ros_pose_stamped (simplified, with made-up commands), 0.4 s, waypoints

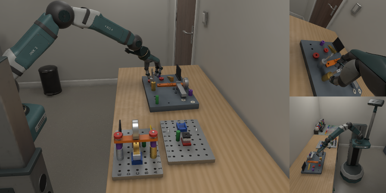R 451 -577 121, 2 -3 -100, 54 -84 4, 33, tips 15 23 124, 21 71 125, 4 71 125. Base. Camera -701 -476 596, 89 -4 -46, -6 -100 -2
pose: {position: {x: 0.4510, y: -0.5773, z: 0.1214}, orientation: {x: 0.959, y: 0.282, z: 0.005, w: 0.017}}
gripper: {position: 0.0331}
thumb: {thumb_x: 0.0153, thumb_y: 0.0229, thumb_z: 0.1242}
index: {index_x: 0.0206, index_y: 0.0710, index_z: 0.1250}
middle: {middle_x: 0.0044, middle_y: 0.0709, middle_z: 0.1250}
base: {forward: 0.0000, left: 0.0000, turn_left: 0.000}

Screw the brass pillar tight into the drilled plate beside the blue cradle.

pose: {position: {x: 0.4508, y: -0.5773, z: 0.0777}, orientation: {x: 0.959, y: 0.282, z: 0.005, w: 0.017}}
thumb: {thumb_x: 0.0155, thumb_y: 0.0233, thumb_z: 0.1243}
index: {index_x: 0.0206, index_y: 0.0711, index_z: 0.1249}
middle: {middle_x: 0.0044, middle_y: 0.0705, middle_z: 0.1257}
